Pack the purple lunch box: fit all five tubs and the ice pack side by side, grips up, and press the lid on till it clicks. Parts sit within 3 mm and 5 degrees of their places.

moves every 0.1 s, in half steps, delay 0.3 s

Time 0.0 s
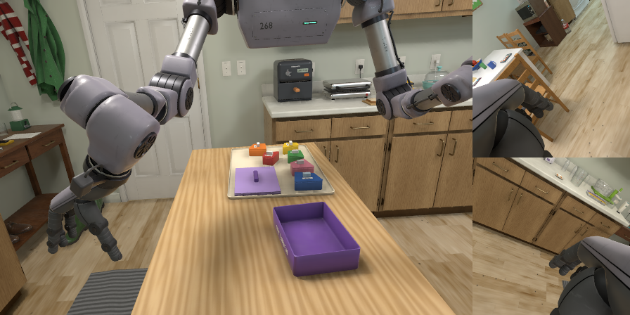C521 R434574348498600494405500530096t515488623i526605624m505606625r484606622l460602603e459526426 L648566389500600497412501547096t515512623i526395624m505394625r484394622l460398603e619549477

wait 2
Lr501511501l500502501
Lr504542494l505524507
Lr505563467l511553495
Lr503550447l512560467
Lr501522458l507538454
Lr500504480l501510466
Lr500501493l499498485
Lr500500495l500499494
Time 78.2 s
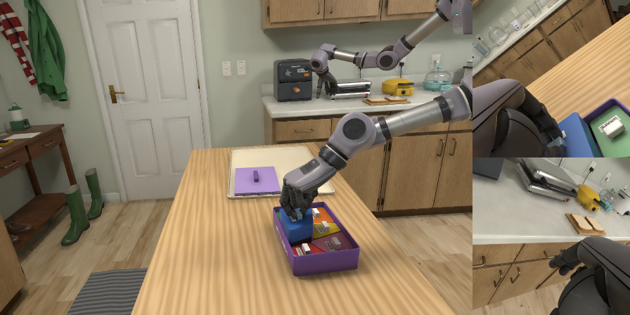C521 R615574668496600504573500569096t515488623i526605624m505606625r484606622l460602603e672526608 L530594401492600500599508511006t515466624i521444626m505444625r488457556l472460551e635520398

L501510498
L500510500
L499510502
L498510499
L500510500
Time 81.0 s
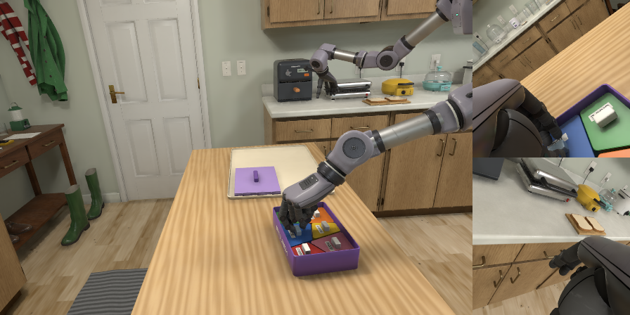C521 R615574668496600504573500569096t515488623i526605624m505606625r484606622l460602603e672526608 L530602401492600499599508511013t515469624i521441626m505441625r488457556l472460551e634528406

L493484550491502521500t500503500r500500504l500500504
L491494561492502523500m500498500
L489498572493502524500
L486502587498504521500r500500501l500500501
L481504600502504516500
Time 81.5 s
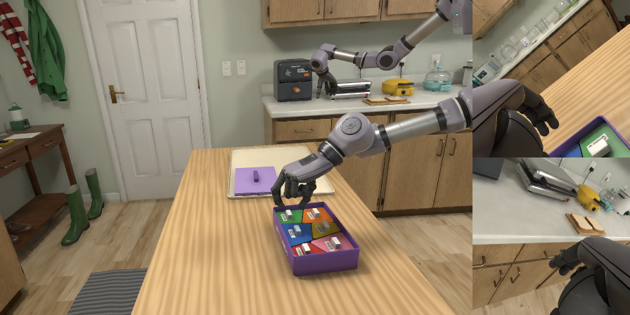C521 R615574668496600504573500569096t515488623i526605624m505606625r484606622l460602603e672526608 L528593411477597492597523508038t515480624i523427625m505427625r489460565l473462558e639527403

L478504603503504509500
L478504603506506506500
L479504601508506503500
L480506599507504500500
L478504603507504500500
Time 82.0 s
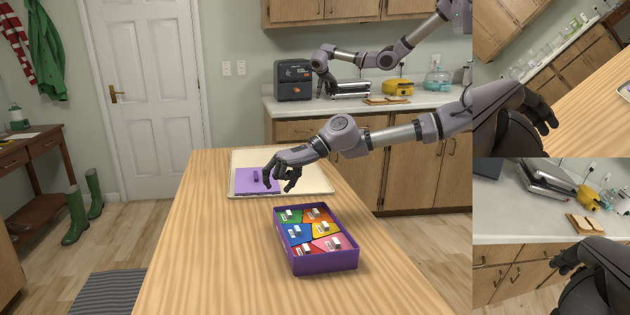C521 R615574668496600504573500569096t515488623i526605624m505606625r484606622l460602603e672526608 L522593437463593493593537505038t515480624i523427625m505427625r489460566l473462560e640541421

L478504603507506500500
L478504603507506497500
L478506603505504489500
L474508600503504478500
L473512599499504468500
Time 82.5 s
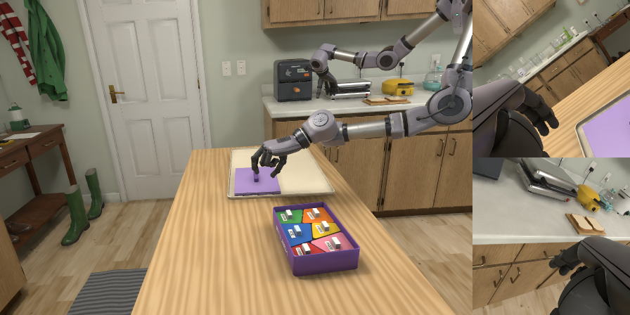C521 R615574668496600504573500569096t515488623i526605624m505606625r484606622l460602603e672526608 L516595465463593501593537503038t515480624i523427625m505427625r489460566l473462560e635548443

L476520587496502466500
L483526566494502470500
L492524538494502479500
L496518514498500492500
L501514503499500497500
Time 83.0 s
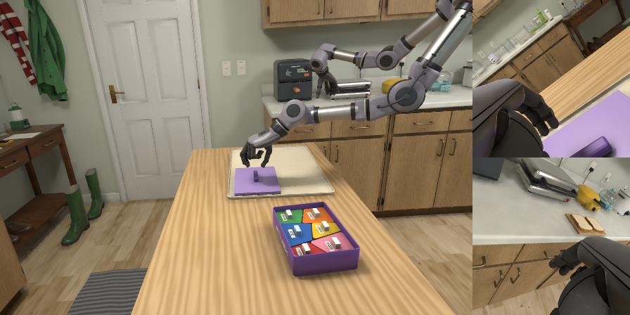C521 R615574668496600504573500569096t515488623i526605624m505606625r484606622l460602603e672526608 L510599491486599501599514500038t515480624i523427625m505427625r489460566l473462560e620543468

hold
hold
hold
hold
hold
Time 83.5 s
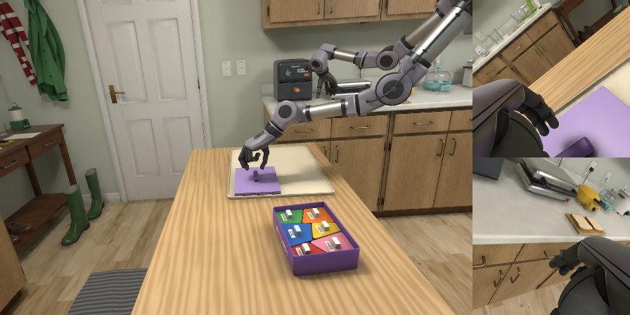C521 R615574668496600504573500569096t515488623i526605624m505606625r484606622l460602603e672526608 L509603494493600500600507500038t515480624i523427625m505427625r489460566l473462560e614539475

L500512500t500497500i500503500m500503500
L501526498t500496500i500504500m500504500
L501532498i500504500m500504500
L500532500t500497500i500504500m500504500
L500524500t500497500i500504500m500504500
L502518501i500504500m500504500
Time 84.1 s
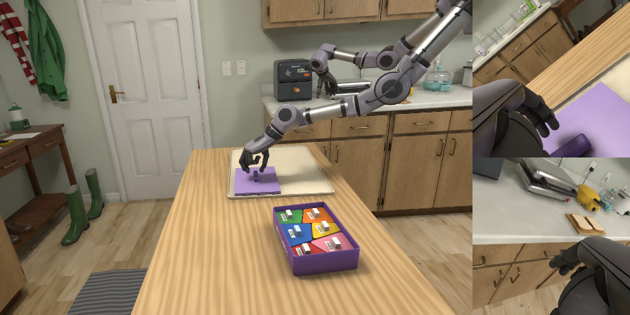C521 R615574668496600504573500569096t515488623i526605624m505606625r484606622l460602603e672526608 L509606494493600500600507500032t515477624i523430625m505430625r489460566l473462560e613538475

Lt500497500i500504500m500504500
L500504500t500497500i500504500m500504500
Li500504500m500504500
Lt500496500i500504500m500504500
Li500504500m500504500
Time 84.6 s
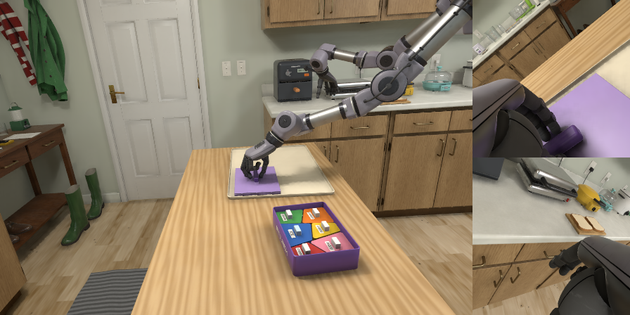C521 R615574668496600504573500569096t515488623i526605624m505606625r484606622l460602603e672526608 L509611494493600500600507500023t515474624i522436625m505436625r489460566l473462560e611536477

Lt501495500i500504500m500504500
Lt501495500i500505500m500504500
Li500505500m500502500
Lt501494500i500501500m500499500
Lt501487497i500505498m500505498r500500499l500500499
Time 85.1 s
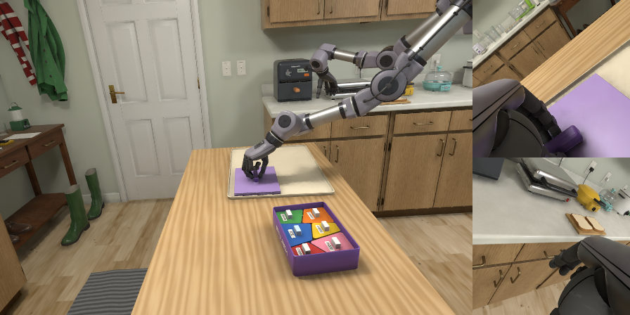C521 R615574668496600504573500569096t515488623i526605624m505606625r484606622l460602603e672526608 L509611494493600500600507500015t514472624i521442625m505442625r489460566l473462560e611536477

L501502498t503475491i499511495m500511494r500500497l500500497
L501486498t504467485i499517492m500516491
L501464496t504469486r500500497
L503440481500498500500t504469486i499518492m500516492r500500497l500500498
L512430460l500500498
L521444432500498500500r500500497l500500498
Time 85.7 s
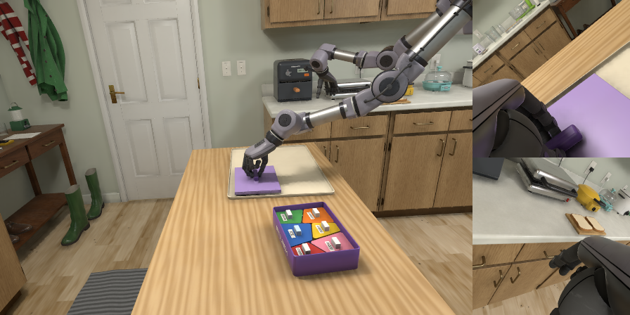C521 R615574668496600504573500569096t515488623i526605624m505606625r484606622l460602603e672526608 L509610494493600500600507500010t515468624i521443625m505443625r489460564l473462557e612537476

L528464411l500500498
L530478400501496498500r500499497l500499498
L530484397
L530486397500496500500
L529488399500496500500r500499498l500499498
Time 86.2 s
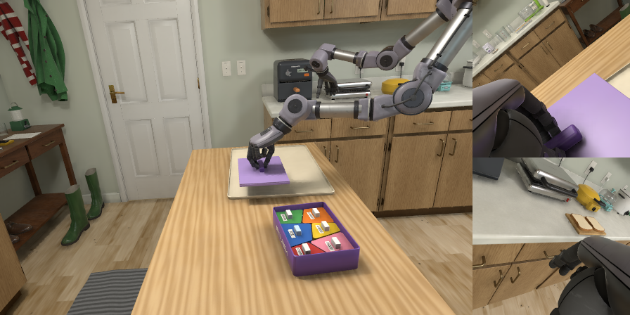C521 R615574668496600504573500569096t515488623i526605624m505606625r484606622l460602603e672526608 L515595477492600500600508502010t515468624i521443625m505443625r489460559l473462554e621544462

L530488397500496500500
L530488397500496500500
L530490400500496500500
L530490397500496500500
L530490397501496498500
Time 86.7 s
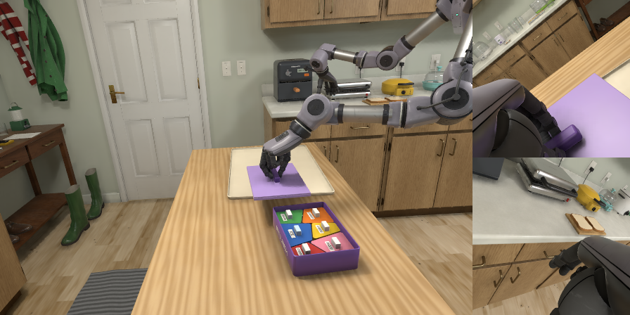C521 R615574668496600504573500569096t515488623i526605624m505606625r484606622l460602603e672526608 L523591449492600500600508506010t515468624i521443625m505443625r488458556l472461551e630543434

L530490397501496498500
L530494397498496499500
L530500400
L526512414500496500500
L521524432
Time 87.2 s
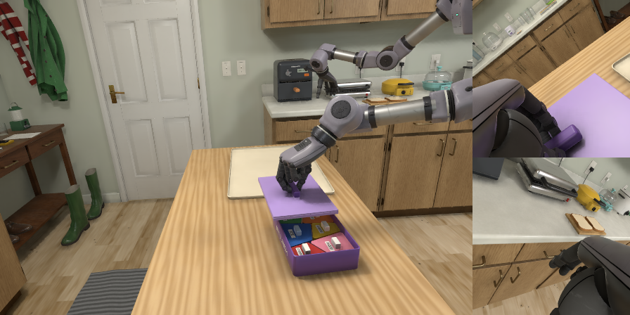C521 R615574668496600504573500569096t515488623i526605624m505606625r484606622l460602603e672526608 L532589421493600500599507509010t515468624i521443625m505443625r488458556l472461551e637528405

L512528460
L505524482
L501514496
hold
hold
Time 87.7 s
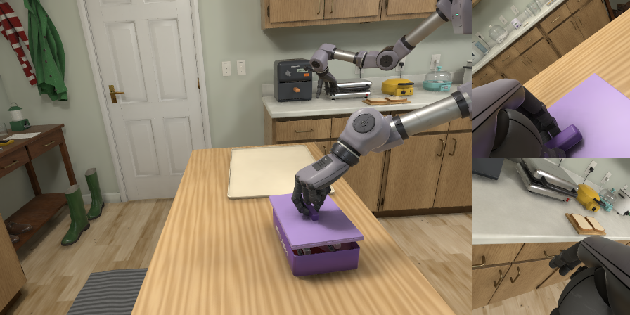C521 R615574668496600504573500569096t515488623i526605624m505606625r484606622l460602603e672526608 L538594402493600499599507511010t515468624i521443625m505443625r488458556l472461551e640516393

L500500500
hold
L497504501498500499500
L495510504494502494500
L496512507496502492500
L497512505
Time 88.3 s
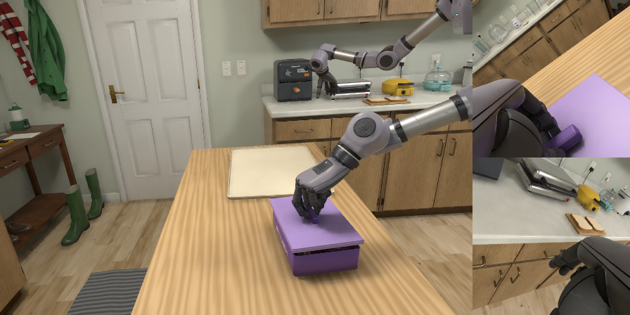C521 R615574668496600504573500569096t515488623i526605624m505606625r484606622l460602603e672526608 L538595402493600499599507511010t515468624i521443625m505443625r488458556l472461551e640517394

L500510500
L505506496
L506502494
L507502493
L506502494502500501500
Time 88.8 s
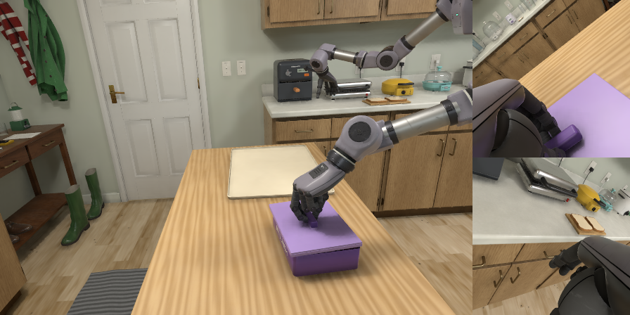C521 R615574668496600504573500569096t515488623i526605624m505606625r484606622l460602603e672526608 L537598403497600497599504510010t515468624i521443625m505443625r488458556l472461551e639522398

L504502498502500504500
L504502498502500504500
L501504498502500504500
L500506500
L499512502
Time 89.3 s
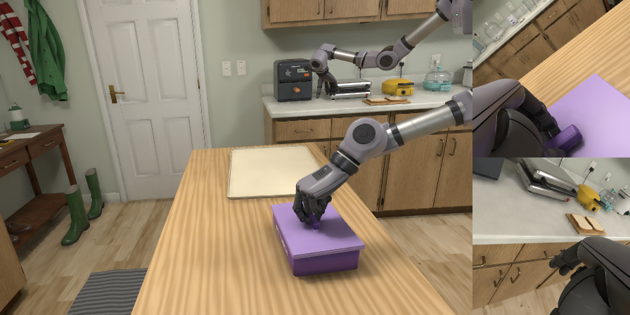C521 R615574668496600504573500569096t515488623i526605624m505606625r484606622l460602603e672526608 L539599402495600498599505510010t515468624i521443625m505443625r488458556l472461551e640521397

L499514502
L502518501
L503522499
L503524499
L503524499t504467487i499516494r500499500l500499500
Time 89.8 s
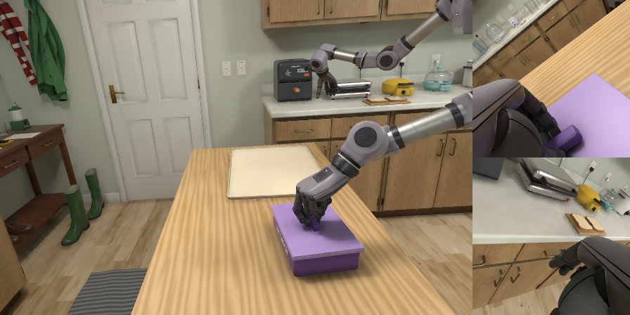C521 R615574668496600504573500569096t515488623i526605624m505606625r484606622l460602603e672526608 L538600402493600499599507510010t514469624i521444625m505444625r488458556l472461551e641522398

L506524499
L506518499
L506510499
L504504501
L503500499
